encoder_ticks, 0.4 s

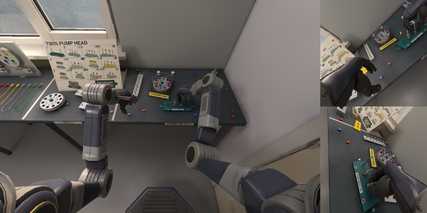R joints -18 41 32 70 10 -84 -55, 600 -127 49, 0 0 -100, 72 70 0, 8, tips 15 34 125, 24 57 126, 6 58 126, -10 41 61, -22 40 55. L joints 3 24 -7 108 5 -95 -2, 502 162 124, -1 0 -100, -99 15 1, 42, tips 15 -19 125, 24 -76 126, 7 -75 125, -10 -41 66, -21 -39 60. Torso joints 581. Base. Head 0 52. Camera 109 0 636, 61 0 -79, 0 -100 0
1847,2509,2413,2842,2163,1096,1419,8,15,34,125,24,57,126,6,58,126,-10,41,61,-22,40,55,2083,2318,1965,3280,2109,964,2029,42,15,-19,125,24,-76,126,7,-75,125,-10,-41,66,-21,-39,60,581,0,0,2048,2049,2639

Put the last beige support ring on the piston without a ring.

1850,2529,2404,2875,2153,1050,1442,23,15,28,125,24,66,126,6,66,126,-10,41,62,-22,40,57,2196,2346,2028,3182,2201,1010,1853,55,15,-12,125,24,-82,126,7,-81,125,-10,-41,66,-21,-39,60,581,0,0,2048,2049,2639
